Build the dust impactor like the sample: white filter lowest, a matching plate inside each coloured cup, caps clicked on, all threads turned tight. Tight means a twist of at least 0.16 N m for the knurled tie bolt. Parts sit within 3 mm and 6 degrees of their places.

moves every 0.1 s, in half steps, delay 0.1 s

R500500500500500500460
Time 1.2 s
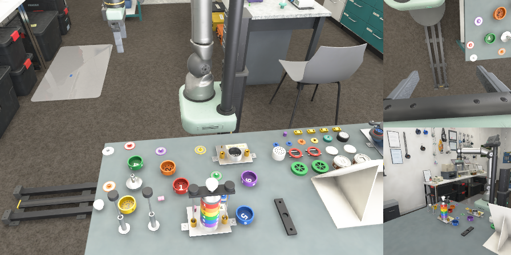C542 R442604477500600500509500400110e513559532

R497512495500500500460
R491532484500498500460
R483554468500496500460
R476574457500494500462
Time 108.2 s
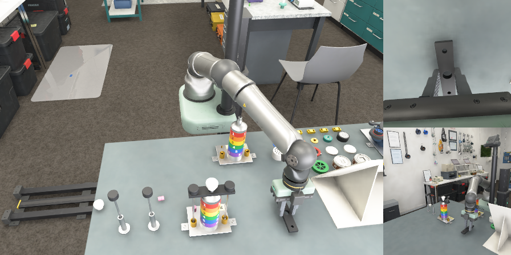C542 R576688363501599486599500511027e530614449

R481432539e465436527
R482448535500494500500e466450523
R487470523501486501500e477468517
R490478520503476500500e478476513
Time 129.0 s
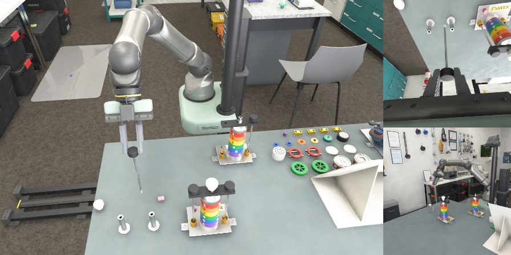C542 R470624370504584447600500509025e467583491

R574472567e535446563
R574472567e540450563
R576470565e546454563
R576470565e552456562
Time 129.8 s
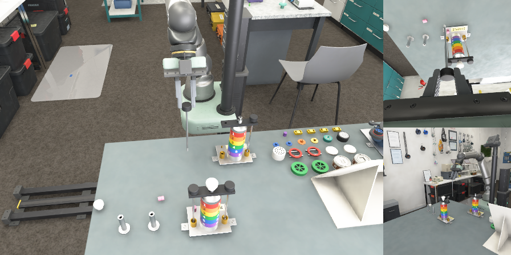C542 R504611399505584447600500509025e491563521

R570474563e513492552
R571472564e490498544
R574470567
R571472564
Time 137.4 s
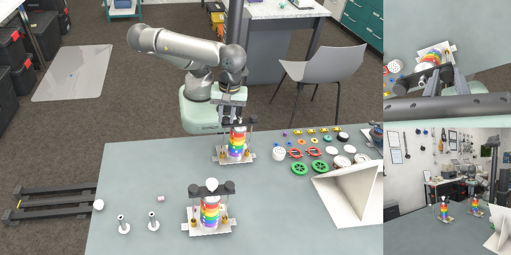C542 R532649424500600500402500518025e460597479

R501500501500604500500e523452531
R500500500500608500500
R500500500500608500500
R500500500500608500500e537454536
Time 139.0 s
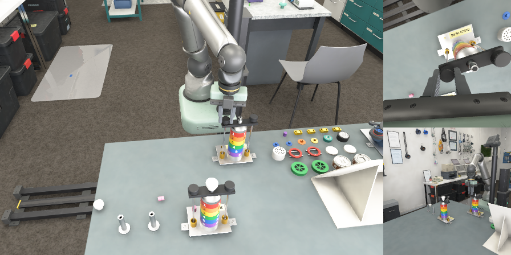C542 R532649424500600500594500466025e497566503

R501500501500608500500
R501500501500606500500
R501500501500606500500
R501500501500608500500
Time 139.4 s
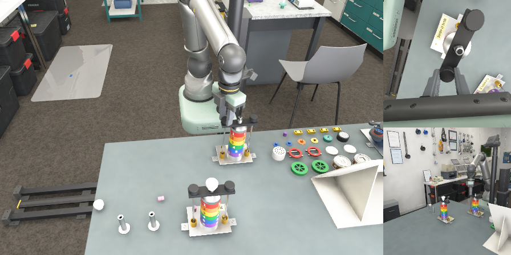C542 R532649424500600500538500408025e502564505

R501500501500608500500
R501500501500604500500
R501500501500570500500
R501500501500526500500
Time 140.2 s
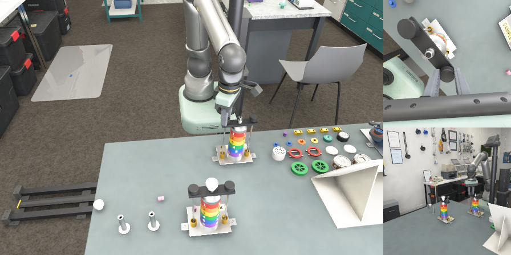C542 R532649424500600500456500410025e506564506

R503500500500498500509
hold
hold
R499500501500496500500
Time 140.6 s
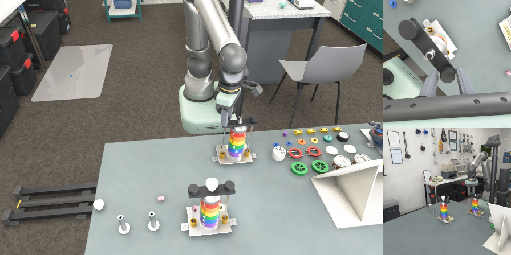C542 R532649424500600500457500410034e506564506

R499500501500464500500
R500500500500420500500
R499500499500398500500e478504491
R500500500500396500500
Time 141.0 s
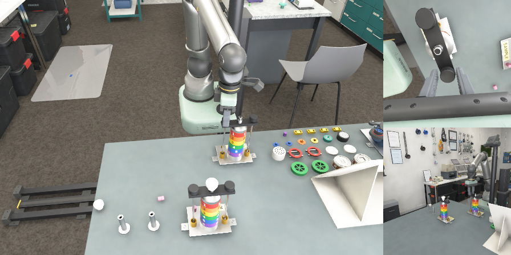C542 R532649424500600500507500400034e503564506

R500500500500396500500
R503500500501394501500
R499500499501394501500
R499502499501394499500
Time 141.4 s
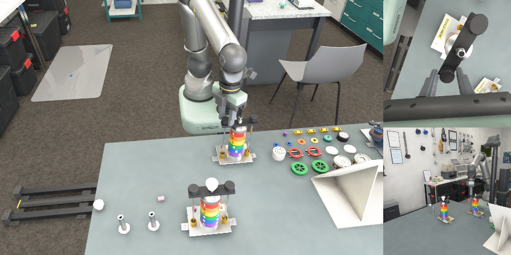C542 R532649424500600500577500436034e499565504

R500500500500394500500e468510490
R500500500500394500500
R499500501500394500500
R500500500500394500500
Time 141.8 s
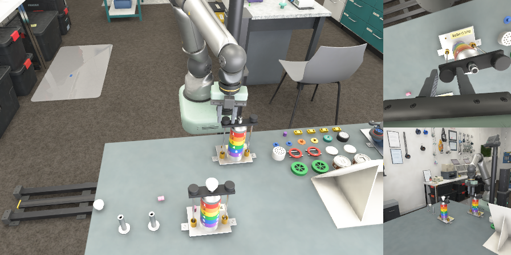C542 R532649424500600500599500513034e492567502

R500500500500394500500e453522477
R500500500500394500500
R500500500500396500500
R501502501501394501500e447534469
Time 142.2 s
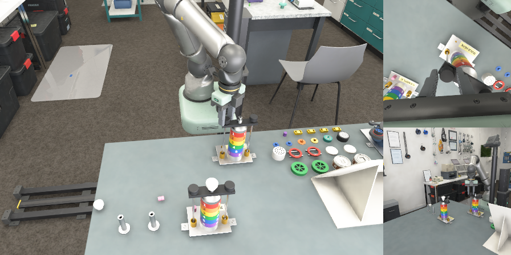C542 R532649424500600500558500581034e482572497

R500502500500394500500
R499500499500396500500
R500500500500394500500
R501502499500394500500e455548463
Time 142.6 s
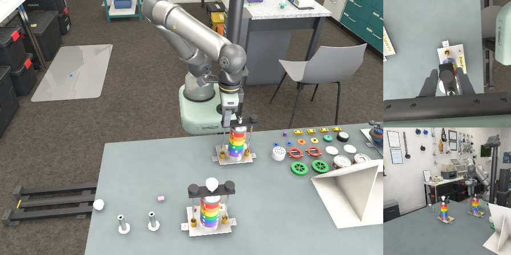C542 R532649424500600500479500598034e471581490

R500500500500396500500
R501500501500396500500
R501500501500394500500e470552462
R500500500501396501500
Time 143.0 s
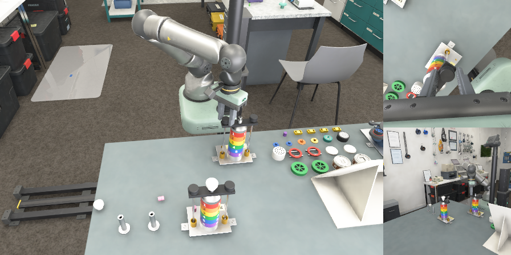C542 R532649424500600500415500552034e462592482

R499502499500422500500
R500500500500456500500
R500500500500480500500
hold
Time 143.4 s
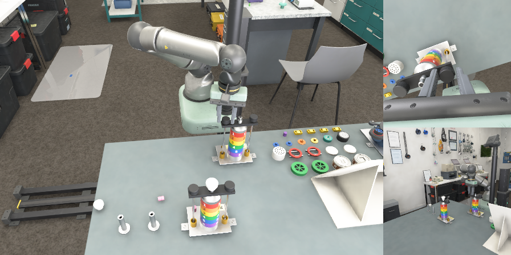C542 R532649424500600500401500514034e460598478

hold
R500500500500502500466
hold
R501500501500500500500
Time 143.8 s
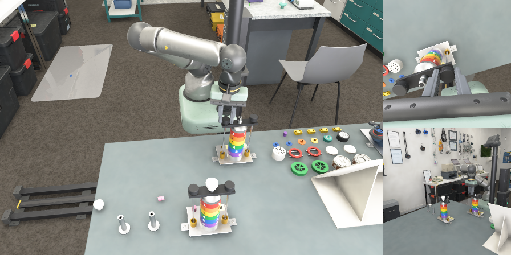C542 R532649424500600500401500514025e460598478

hold
R501500501500502500500
R501500501500538500500e506488508
R501500501500582500500
R501500501500604500500
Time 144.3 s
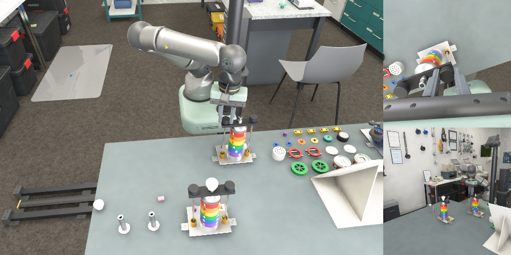C542 R532649424500600500406500534025e462594481

R501500501500608500500e529450534
R501500501500608500500
R501500501500608500500
R501500501500608500500e542454535
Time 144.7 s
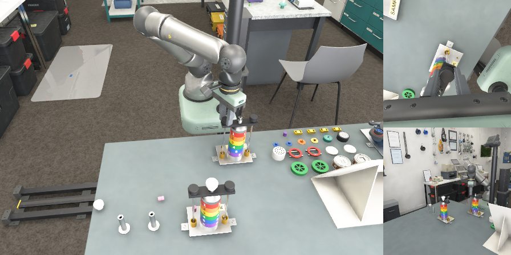C542 R532649424500600500462500592025e469582489

R501500501500608500500
R501500501500608500500
R501500501500608500500
R501500501500608500500e550468528
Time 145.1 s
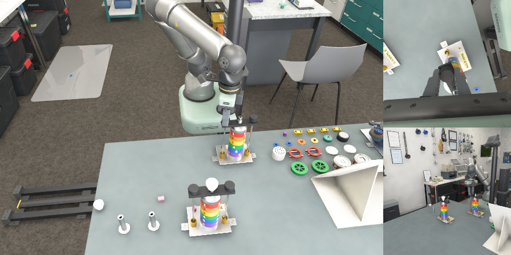C542 R532649424500600500543500590025e481573496

R501500501500608500500
R501500501500608500500
R501500501500608500500
R501500501500608500500e538484515
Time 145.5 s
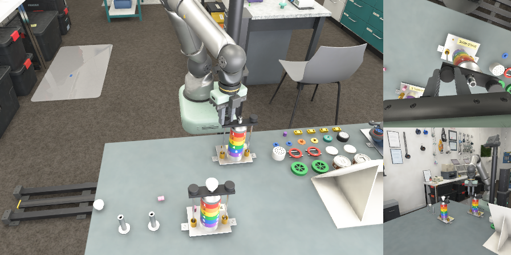C542 R532649424500600500596500528025e492567502

R501500501500608500500
R501500501500608500500
R501500501500608500500
R501500501500606500500
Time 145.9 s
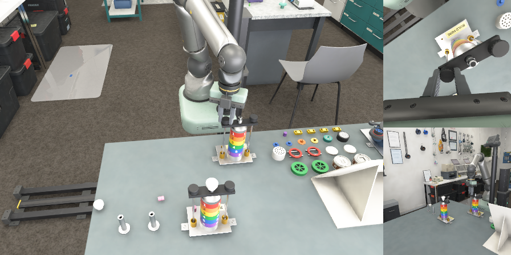C542 R532649424500600500585500447025e499565504

R501500501500606500500
R501500501500608500500
R501500501500608500500
R501500501500608500500
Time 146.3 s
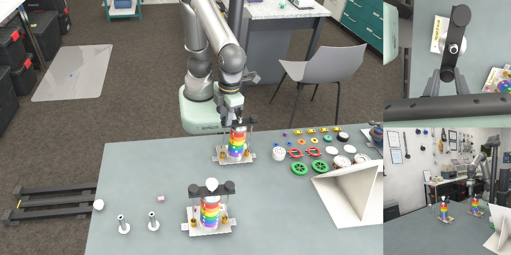C542 R532649424500600500518500402025e504564506

R501500501500606500500
R501500501500570500500
R501500501500526500500
hold
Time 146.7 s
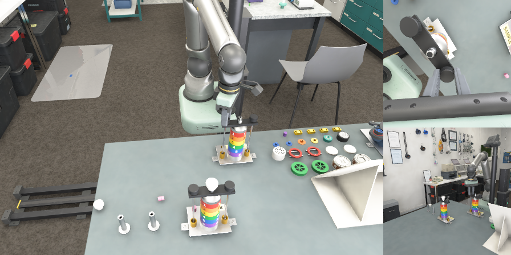C542 R532649424500600500457500410025e506563506

hold
R501500501500498500510
R501500501500498500509
hold
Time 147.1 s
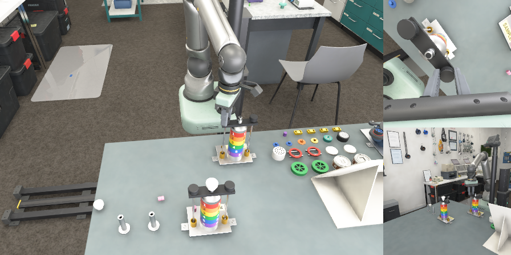C542 R532649424500600500456500410035e506563506

hold
R499500499500482500500
R500500500500442500500
R500500500500408500500e481504494
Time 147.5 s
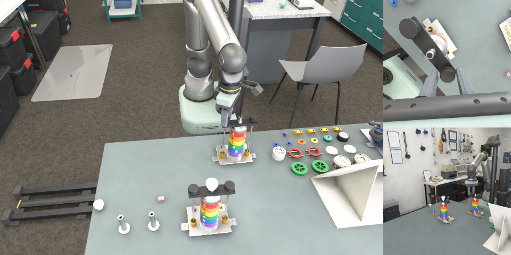C542 R532649424500600500468500405034e505563506

R500500500501396501500
R499502499501394501500
R500500500500394500500
R500500500501394499500
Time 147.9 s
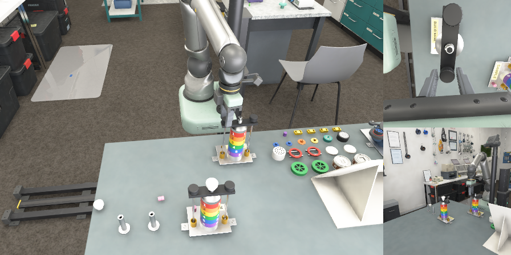C542 R532649424500600500545500411034e501564505

R500500500501394499500
R500500500500394500500e473508492
R499500501500394500500
R500502500500394500500
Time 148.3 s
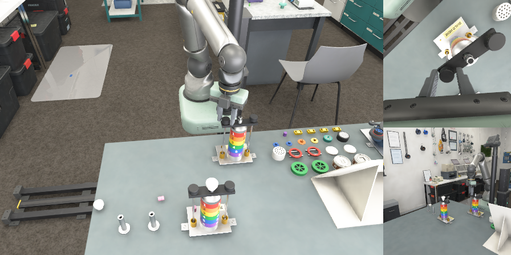C542 R532649424500600500596500473034e495566503

R500500500500394500500e461514484
R500500500500394500500
R499500499500394500500
R501500501500396500500
